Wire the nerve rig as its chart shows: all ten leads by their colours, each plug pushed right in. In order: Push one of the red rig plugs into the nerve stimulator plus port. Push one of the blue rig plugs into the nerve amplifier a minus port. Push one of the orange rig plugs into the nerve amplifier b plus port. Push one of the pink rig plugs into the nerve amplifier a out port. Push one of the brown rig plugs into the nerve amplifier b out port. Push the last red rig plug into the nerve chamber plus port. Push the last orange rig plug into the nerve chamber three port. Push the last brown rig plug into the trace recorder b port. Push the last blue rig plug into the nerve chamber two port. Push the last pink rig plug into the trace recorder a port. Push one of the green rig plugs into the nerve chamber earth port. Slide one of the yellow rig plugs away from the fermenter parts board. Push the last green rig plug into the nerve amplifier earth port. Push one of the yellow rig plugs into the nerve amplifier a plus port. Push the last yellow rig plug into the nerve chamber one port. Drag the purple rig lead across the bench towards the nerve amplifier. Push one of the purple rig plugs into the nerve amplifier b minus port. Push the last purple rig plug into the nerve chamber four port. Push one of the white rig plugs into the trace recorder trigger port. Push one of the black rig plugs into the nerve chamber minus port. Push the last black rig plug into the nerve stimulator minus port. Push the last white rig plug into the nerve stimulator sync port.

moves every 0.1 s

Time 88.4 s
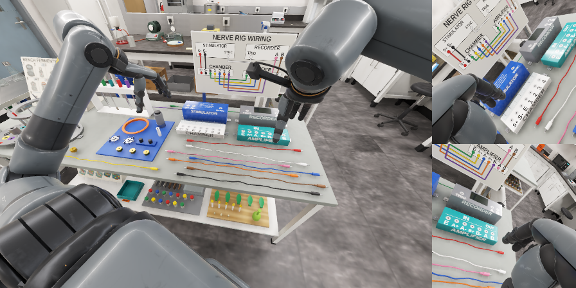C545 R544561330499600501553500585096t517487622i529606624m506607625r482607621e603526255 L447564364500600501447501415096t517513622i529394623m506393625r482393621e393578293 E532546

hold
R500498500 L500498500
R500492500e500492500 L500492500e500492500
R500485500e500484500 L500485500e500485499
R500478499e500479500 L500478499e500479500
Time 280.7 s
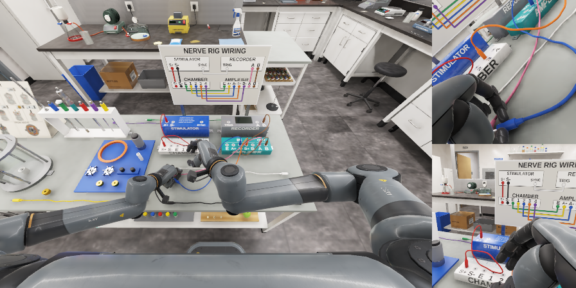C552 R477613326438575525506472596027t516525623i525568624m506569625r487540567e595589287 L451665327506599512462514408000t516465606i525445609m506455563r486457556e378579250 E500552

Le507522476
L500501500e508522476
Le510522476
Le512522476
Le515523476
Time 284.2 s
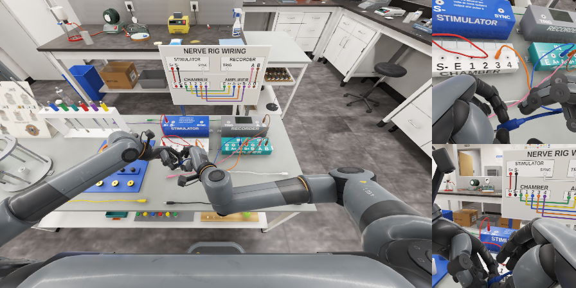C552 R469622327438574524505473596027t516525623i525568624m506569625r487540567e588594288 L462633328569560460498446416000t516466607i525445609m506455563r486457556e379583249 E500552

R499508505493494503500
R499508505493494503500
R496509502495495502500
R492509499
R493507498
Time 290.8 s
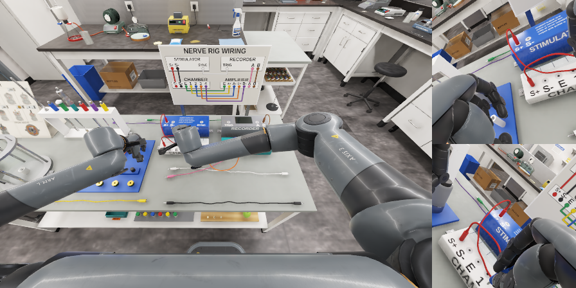C552 R460633358494599515463484591000t517537623i524553624m506554624r487542557e561569311 L421630339506600496532494405009t517472608i525436609m506456575r487460567e373567244 E500552

R496529525503497489500e472504500 L488502501505498509500
R498531519502498494500e480511497 L494501501503499505500
R500526511
R501515505
R501505501
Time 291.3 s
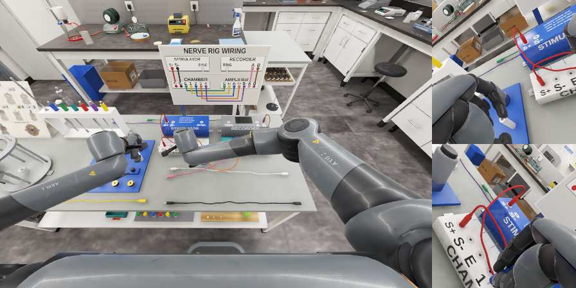C552 R459645365501599517459485590000t517537623i524553624m506554624r487542557e552572310 L419630339500600500534500406009t517472608i525436609m506456575r487460567e373568243 E500552

hold
hold
R500501507
R500503514 L500500500
R500502519
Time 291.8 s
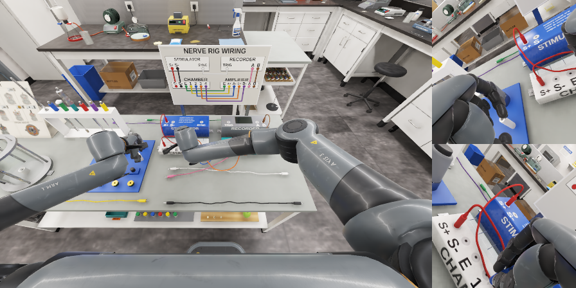C552 R459646368501598517460485590000t517537623i524553624m506554624r487542557e551573310 L419630339500600500533500406009t517472608i525436609m506456575r487460567e373568243 E500552

R500501521
R502500523
R504499520
R508496505e506494503
R513494491
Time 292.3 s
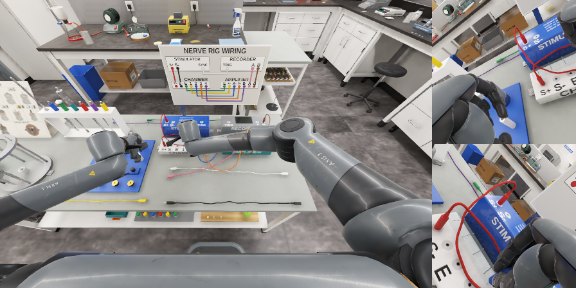C552 R462645376501599517460485590000t517537623i524553624m506554625r487542557e549572310 L419630339500600500533500406009t517472608i525436609m506456575r487460567e374568243 E500552

R515495486
R511497485
R506498491
hold
hold
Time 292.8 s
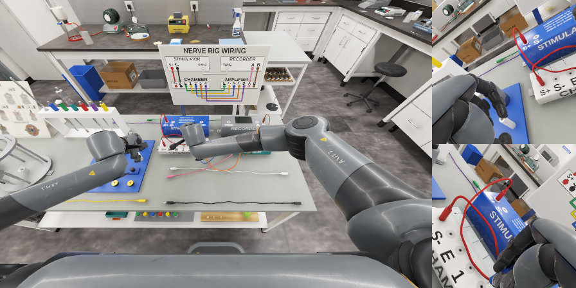C552 R465644371501598517460484590000t517537623i524553624m506554625r487542557e556571310 L419630339500600500533500406009t517472608i525436609m506456575r487460567e373568243 E500552

hold
R500500499
R500502498
R499503497
R498504497
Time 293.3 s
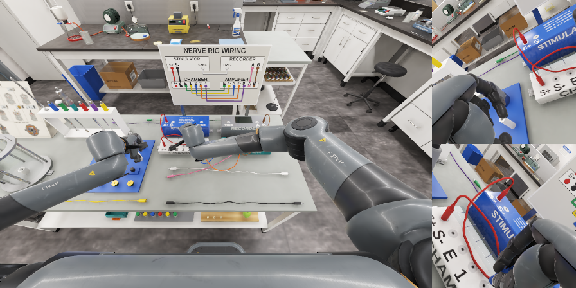C552 R465644371501598517460484590000t517537623i524553624m506554625r487542557e556571310 L419630339500600500533500406009t517472608i525436609m506456575r487460567e373568243 E500552

R499505499
R500506500
R501506500
R501505500
R500506500
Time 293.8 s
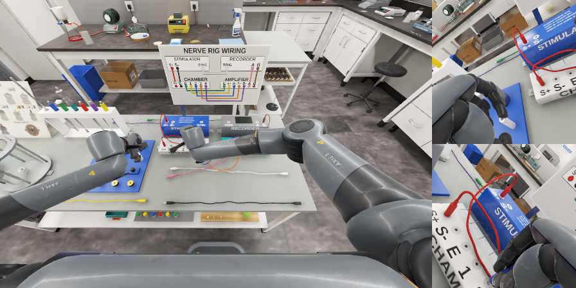C552 R465647371501598517460484590000t517537623i524553624m506554625r487542557e555573310 L419630339500600500533500406009t517472608i525436609m506456575r487460567e373568243 E500552

R500505499
R500504499
hold
hold
hold
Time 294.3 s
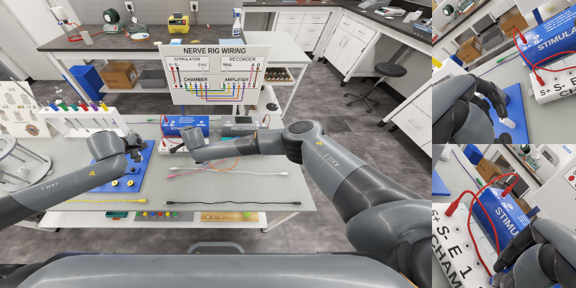C552 R465648371501598518460484590000t517537623i524553624m506554624r487542557e555574310 L419630340500600500533500406009t517472608i525436609m506456575r487460567e373568244 E500552

R501505499
R501507499
R501509498
R502510498
R502513497
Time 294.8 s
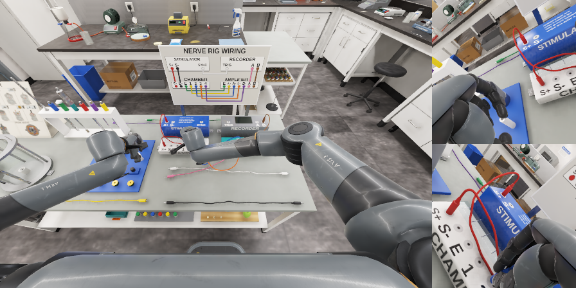C552 R465649371501598518460483590000t517537623i524553624m506554624r487542557e555575309 L419630340500600500533500406009t517472608i525436609m506456575r487460567e373568244 E500552

R502515497e499503498
R502516497
R502517498
R502518498
R501518498
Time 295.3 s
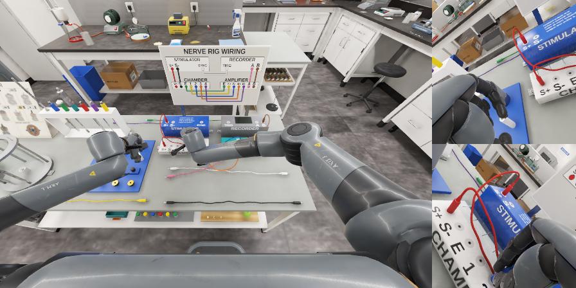C552 R465650371500598519460482590000t516538623i524553624m506555624r487542557e554575310 L419630340500600500534500406009t517472608i525436609m506456575r487460567e373568244 E500552

R501518498
hold
R501514498
hold
R501513498i499485494r500501499
R501507498t503518492i499492496m500491495r500500502
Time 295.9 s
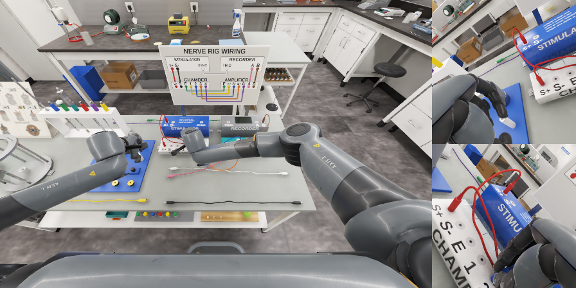C552 R465651371501598519460483590000t516538623i524553624m506555624r487542557e554576310 L419630340500600500533500406009t517472608i525436609m506456575r487460567e373568244 E500552

R501502498t501501499i501505500m500504499r500499505
R501501498t500488501i501513500m500512500r500497507 L500501501
R500499499t500486501i501513500m500513500r500498507 L501501499
R500489499t500487501i501512500m500512501r500500505 L504503498500499500500
R501478501t500494500i500505500m500508500 L508506497500498500500
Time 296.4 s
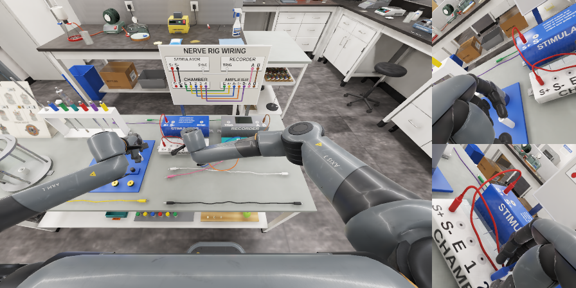C552 R465649370501598517460484590026t517526623i525568624m506569624r487540565e555574309 L419631339500600500534500406009t517472608i525436609m506456575r487460567e374569244 E500552

R509467504501500500500t500499500i500501500m500501500e516479506 L513509496500496500500
R520462505501500501500m500498500e526474506 L518513494500495500500
R534468503500501502500i500499500m500497500e538478501 L520514493500495500500
R541477497498502505500e546486495 L520514493500495501500
R531482484498504510500e545496490 L521514493500495501500e510522508
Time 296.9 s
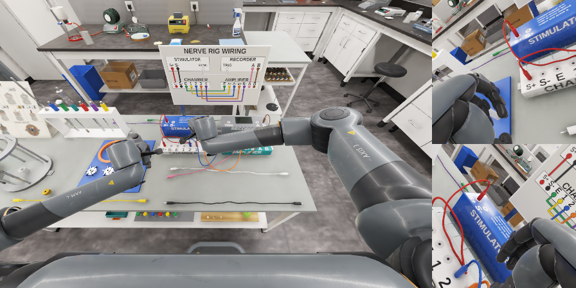C552 R478633370497598518462482591028t517525623i526569624m506569624r487541566e572564310 L428638336500600500542500409009t517472608i525436609m506456575r487460567e378580246 E500552

R515483471499506515500e538506486 L520514493500494500500e511521508
R503483463499507517500e531511485 L519514493500494500500
R498485461499507517500 L518515493500495500500
R497485461499507517500 L518516494500495500500
R498485462499507517500 L517517494500496500500
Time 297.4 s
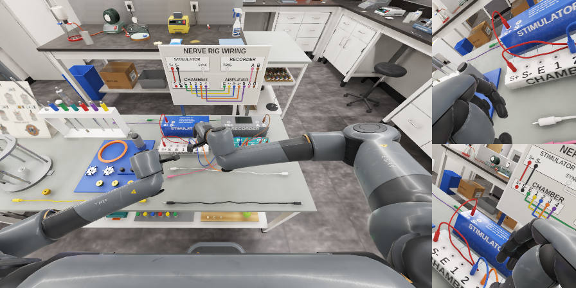C552 R481624354473595518477475594027t517525623i526569624m506569624r487541566e588570302 L437645333500600500550500414009t517472608i525436609m506456575r487460567e384591250 E500552

R498485462499507518500e516520482 L514519495500497500500
R497485461500507518500e514520482 L510522496500497500500
R496485461500506517500 L506524497
R496486463499506517500 L503524499
R497488470499505514500 L501520499
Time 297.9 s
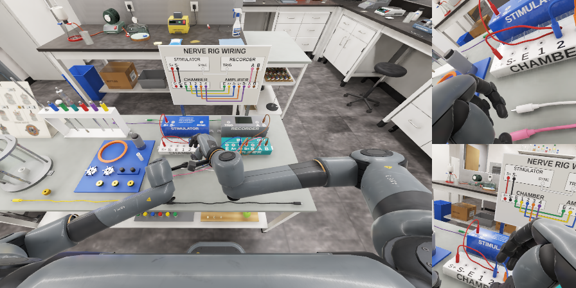C552 R478615332445580523499472596027t517525623i526569624m506569624r487541566e595582292 L443658331500600499555500416009t517472608i525436609m506456575r487460567e390598250 E500552

R498492478500504510500e502514489 L500514500
R499496488500502506500 L500507500
L500502500
hold
hold
L500500500
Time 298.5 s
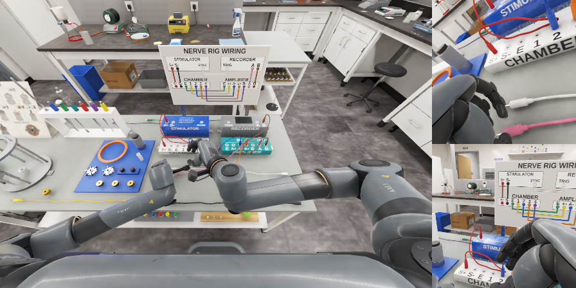C552 R477613326438574525506472596027t517525623i526569624m506569624r487541566e596586288 L443661331500600500555500416009t517472608i525436609m506456575r487460567e390599249 E500552

L499502500
L499504499
L499505499
L499506499
L499506500
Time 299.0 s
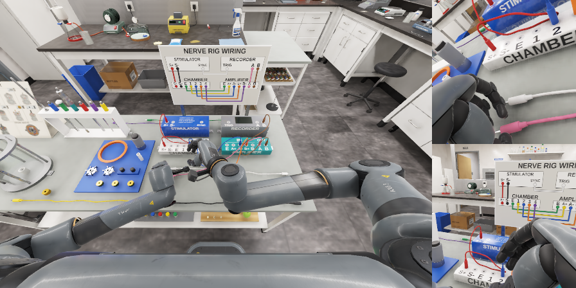C552 R477613326438574525505472596027t517525623i526569624m506569624r487541566e596586289 L442664330500600500555500416009t517472608i525436609m506456575r487460567e391600249 E500552

L500505500e500500502
L500505500e500500502
L500506500e501501501
L500506499e502501500
R500500499 L501506499t500499500e502501500
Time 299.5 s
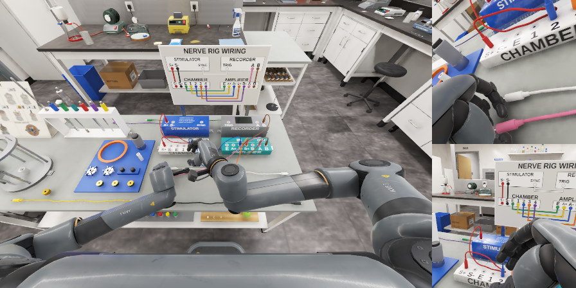C552 R477612326438574525505472596027t517525623i526569624m506569624r487541566e596586289 L442666331500600500555500416009t517472608i525436609m506456575r487460567e391600249 E500552

R500500500 L500500500t500499500e500501500
hold
Li500499500
hold
hold
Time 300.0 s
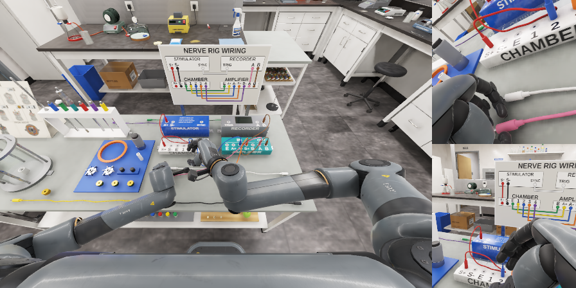C552 R477612326438574525505472596027t517525623i526569624m506569624r487541566e596586289 L442666330500600500555500416008t517471608i526436609m506456575r487460567e391600249 E500552

Lt500501500
Lt500496500i499505500
hold
L500501499
Lt500498500i499505500
